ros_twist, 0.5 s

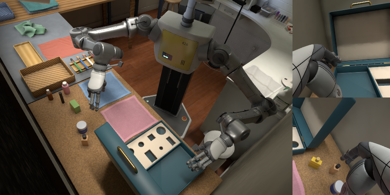R 619 -190 229, 0 0 -100, 97 23 0, 104, tips 9 -10 133, 26 112 135, 6 113 135, -11 43 72. L 616 325 150, 27 -54 -80, -94 5 -34, 104, tips 9 10 133, 25 -112 135, 6 -113 135, -11 -113 131. Base. Camera 1119 234 1016, -61 -23 -76, -46 88 11

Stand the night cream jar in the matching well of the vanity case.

right_twist: {linear: {x: 0.037, y: -0.029, z: -0.016}, angular: {x: 0.00, y: 0.00, z: 0.00}}
right_gripper: {position: 0.089}
right_thumb: {thumb_x: 0.003, thumb_y: 0.021, thumb_z: 0.001}
right_index: {index_x: 0.000, index_y: -0.018, index_z: 0.001}
right_middle: {middle_x: 0.000, middle_y: -0.018, middle_z: 0.000}
right_ring: {ring_x: 0.000, ring_y: 0.000, ring_z: 0.000}
left_twist: {linear: {x: -0.001, y: 0.000, z: 0.001}, angular: {x: 0.00, y: 0.00, z: 0.00}}
left_gripper: {position: 0.104}
left_thumb: {thumb_x: 0.000, thumb_y: 0.000, thumb_z: 0.000}
left_index: {index_x: 0.000, index_y: 0.000, index_z: 0.000}
left_middle: {middle_x: 0.000, middle_y: 0.000, middle_z: 0.000}
left_ring: {ring_x: 0.000, ring_y: 0.000, ring_z: 0.000}
cmd_vel: {linear: {x: 0.001, y: 0.001}, angular: {z: 0.001}}
